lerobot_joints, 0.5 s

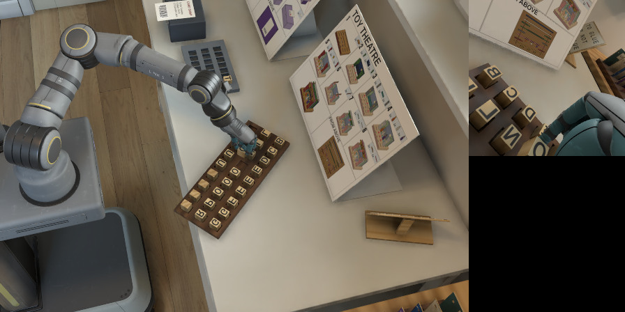R joints -61 72 -88 102 66 48 9, 550 -46 62, 0 -1 -100, 68 -73 1, 9, tips 13 23 104, 13 53 105, 5 37 55. Torso joints 404. Base. Camera 290 -796 1255, 16 52 -84, 97 -26 3
{"j1.pos": -60.9, "j2.pos": 71.8, "j3.pos": -88.5, "j4.pos": 102.0, "j5.pos": 66.3, "j6.pos": 47.7, "j7.pos": 9.2, "grip.pos": 11, "thumb_x.pos": 12.6, "thumb_y.pos": 23.1, "thumb_z.pos": 104.4, "index_x.pos": 13.0, "index_y.pos": 52.7, "index_z.pos": 105.4, "middle_x.pos": 5.5, "middle_y.pos": 36.7, "middle_z.pos": 54.6, "t1.pos": 404.2, "forward.pos": 0.0, "left.pos": 0.0, "turn_left.pos": 0.0}

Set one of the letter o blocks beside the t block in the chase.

{"j1.pos": -75.1, "j2.pos": 73.8, "j3.pos": -88.6, "j4.pos": 100.0, "j5.pos": 66.3, "j6.pos": 44.0, "j7.pos": 5.6, "grip.pos": 0, "thumb_x.pos": 13.6, "thumb_y.pos": 34.5, "thumb_z.pos": 101.2, "index_x.pos": 14.5, "index_y.pos": 41.4, "index_z.pos": 101.7, "middle_x.pos": 5.5, "middle_y.pos": 37.8, "middle_z.pos": 53.1, "t1.pos": 403.4, "forward.pos": 0.0, "left.pos": 0.0, "turn_left.pos": 0.0}
